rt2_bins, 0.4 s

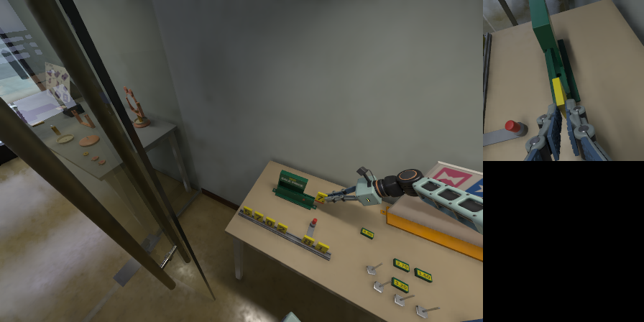R 581 261 910, -19 63 -75, 96 28 0, 9. Base. Camera -23 194 1575, 50 52 -69, 72 -69 0

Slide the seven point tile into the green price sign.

0 121 153 125 128 128 128 255 128 128 128
